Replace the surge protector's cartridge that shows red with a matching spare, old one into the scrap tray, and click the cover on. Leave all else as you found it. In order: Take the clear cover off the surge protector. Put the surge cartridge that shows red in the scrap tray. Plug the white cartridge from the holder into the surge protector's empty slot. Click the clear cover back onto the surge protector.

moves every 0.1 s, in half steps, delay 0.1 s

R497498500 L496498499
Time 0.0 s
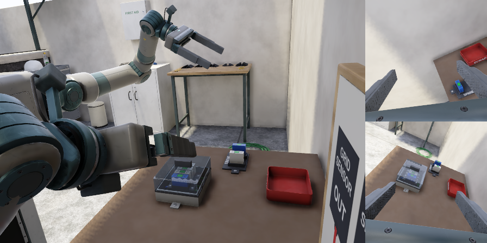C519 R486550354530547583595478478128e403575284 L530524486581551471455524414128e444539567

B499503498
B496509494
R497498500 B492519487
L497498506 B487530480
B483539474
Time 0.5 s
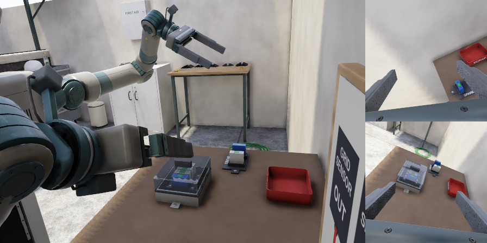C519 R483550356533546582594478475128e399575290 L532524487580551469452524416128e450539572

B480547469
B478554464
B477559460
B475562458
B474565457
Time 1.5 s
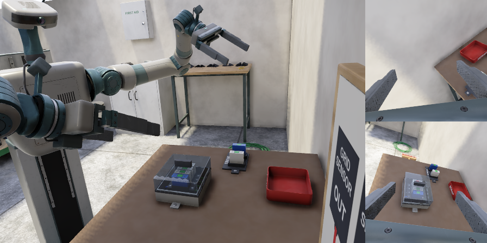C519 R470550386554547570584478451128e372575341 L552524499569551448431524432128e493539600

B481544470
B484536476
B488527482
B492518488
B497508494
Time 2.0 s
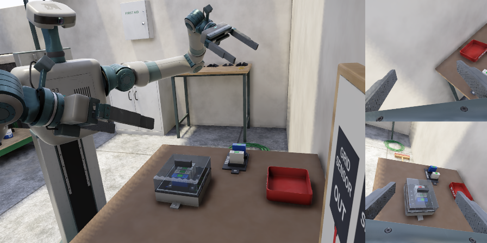C519 R468550397560547565579478443128e365575363 L559524502564551442425524439128e512539609

hold
hold
hold
hold
hold
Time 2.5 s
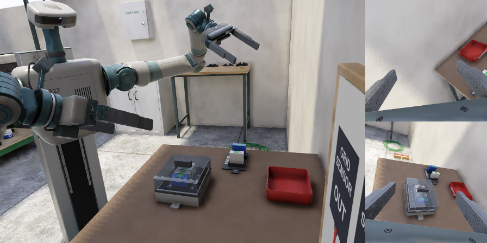C519 R467550396560547565579478443128e364575365 L560524500563551442424524439128e513539609

hold
hold
hold
R500500506501506501460 L486506495501506501460
R507504513501512501460 L474516486501512504460
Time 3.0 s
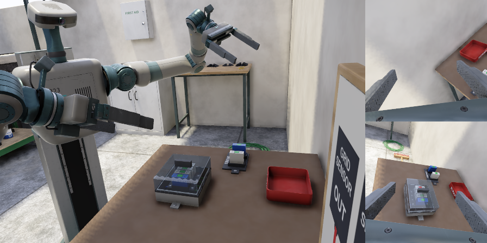C519 R467550397560547565579478443128e365575365 L560524501563551441424524439125e513539609

R517510522503524506460 L454534472503522506460
R523516528504534507484 L436548460506532508474
R529520534506540508500 L421560452506538511500
R529522536506544508500 L414566448507542513500
R530520538506544508500 L412568448507544513500
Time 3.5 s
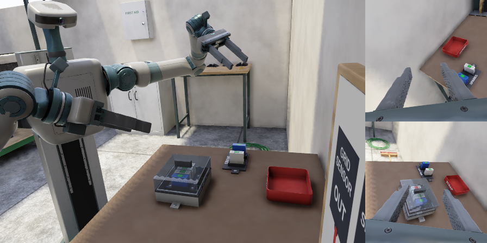C519 R472553402570549552567483427071e362577365 L549533494549556433413521455062e513542609

R529520539506546508500 L412566448507546513500
R529520539506546508500 L409566448507546513500
R529520539507546507500 L410566449507544515500
R527522538507546507500 L409566450509544514500
R526522536506546508500 L410566452507544513500
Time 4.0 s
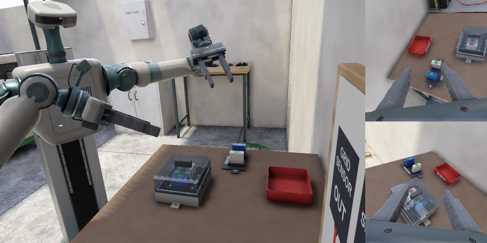C519 R479558410580552529540490409071e364578366 L532547483520563425402514485062e514544609

R526522536506546508500 L410566452507546513500
R526522536507546510500 L410566452506546514500
R527522538507546510500 L413564455506544514500
R525522538507546510500 L417560456506540514500e519424460
R525522538506546508500 L433550466504534510500
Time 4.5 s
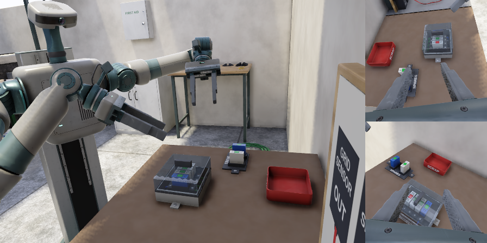C519 R485563418582557505509496400071e378578371 L514562473490567427402505518062e515533606

R522522538506546508500 L449536475504524507500
R522522538506544508500e590476542 L469518486501514504500
R519518535506542508500e583460538
R515514528504536507500e564454526
R510510521503526506500e548464522
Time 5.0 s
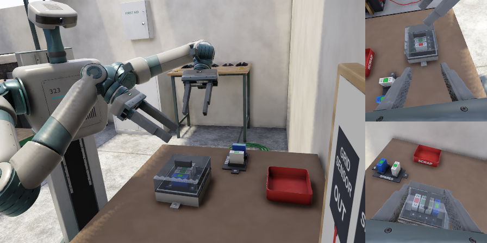C519 R490568425576562482477500403071e397574380 L506568468477568430405500531062e518524600

Re526476511
R500502506501506501500
hold
L497498500
hold
hold
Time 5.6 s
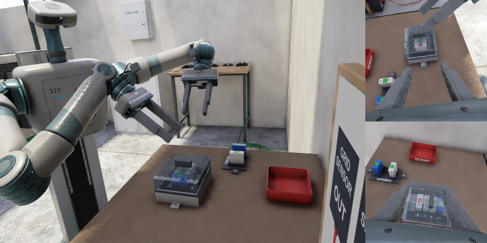C519 R491569427573564476469500405071e403569382 L506568468477568430405500531062e518524600

hold
hold
R494498500 L494496500
L493496502
hold
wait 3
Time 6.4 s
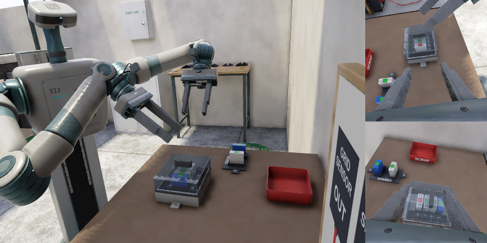C519 R491569427573564476469500405071e403570382 L506567468477568430405500531062e518524600

R501510493500500500468e490492490
R507526484500502500500e478480476
R514548472e463472464
R516564463e457488467
R518570464500502500500
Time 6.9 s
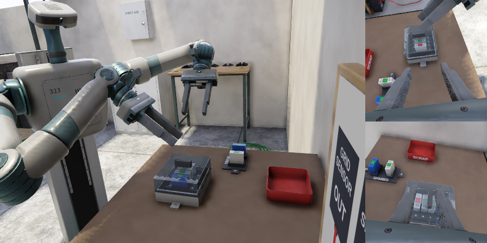C519 R493574425573564475468500405039e400567379 L506568468477568430405500531062e518524600

R515566470
R512556481
R510546490
R506528497
R501512499
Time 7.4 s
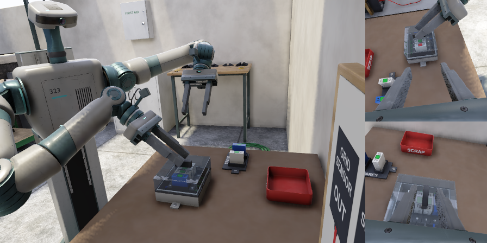C519 R496587420573564475467500406039e394571377 L506568468477568430405500531062e518524600

hold
R497498500
L497498500
hold
R497498500500500500460
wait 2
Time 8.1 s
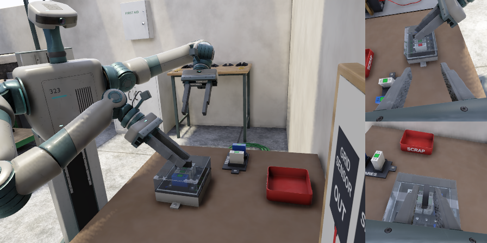C519 R497588419573564475467500406016e394573377 L506568468477568430405500531062e518524600

hold
R497492500
R497482500
R497464500
R497442500
R493430493 L493498493
R486430480 L491506478500502500500
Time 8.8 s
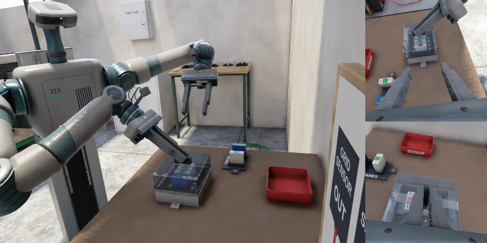C519 R497584419573564475467500406011e395570377 L506567468477568430405500531062e518524600

R474436452 L487514451
R458450417 L479524418
R446466392e402482443 L470532393
R437480378e385490444 L466538380
R436484377e382492449 L466540375499502499500
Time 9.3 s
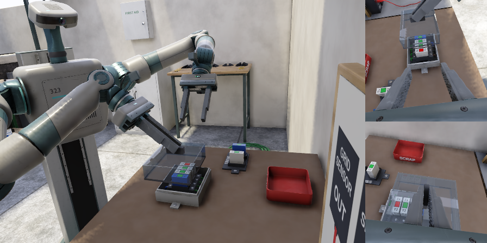C519 R492572408573564475467500406011e387563370 L503571457476568431405499532062e522510587

R437488378e381500457 L466540375499502499500
R446490392e398498468 L469544383
R456492416 L472548397
R469494445 L478558423
L485566452
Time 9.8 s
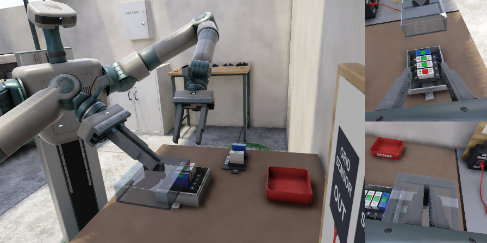C519 R480570384573564475467500405011e365562362 L497580432476569431406500533062e526495554

R493496490 L494566477
L497556494
L497540500
hold
hold
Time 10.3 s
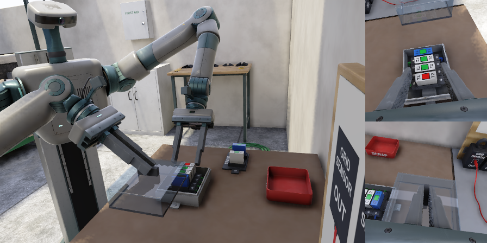C519 R478570381573564475467500406011e361561361 L496593426476568431406500533062e524492537

L499500501
hold
hold
hold
hold
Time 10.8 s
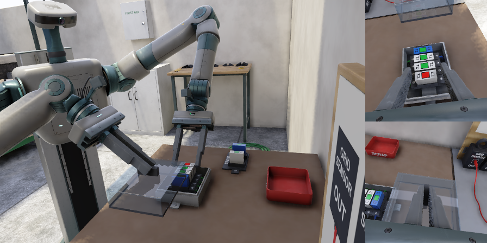C519 R478570381573564475467500406011e361561361 L496594426476568431405500533062e524492535

L496498501500500500460
L496498501500500500460
L492498503500502500460
L492498503500502500490
L493492502500502500490
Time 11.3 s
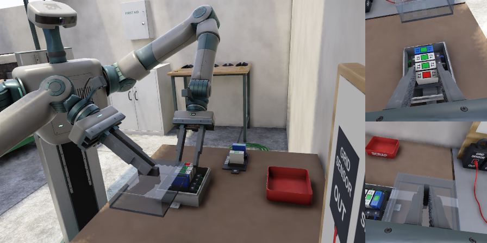C519 R479570381573564475467500406011e362561361 L497594426476568431405500532044e524491535

L494482503500502500490
L493468502
L493452502
L493430502
L499424507
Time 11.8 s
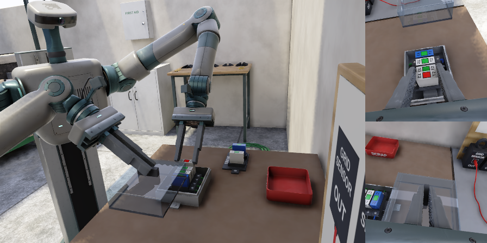C519 R478570380573564475467500406011e361561361 L496589425476569431406500533044e525492538

L517426497500498500500
L546434487500494500500
L577452475500486500500
L604472470500472500500e501504496
L623488466500462500500
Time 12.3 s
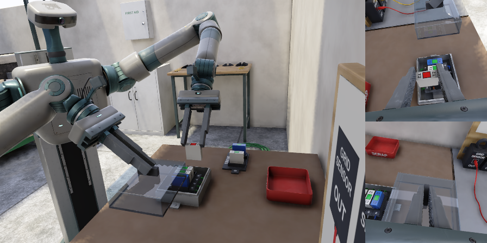C519 R479570381573564475467500406011e361562361 L507576423480568430404500527044e527497548

L634498463499460499500
L639502460499460499500
L642506460499462499500
L644506458499462499500
L644506461500462497500
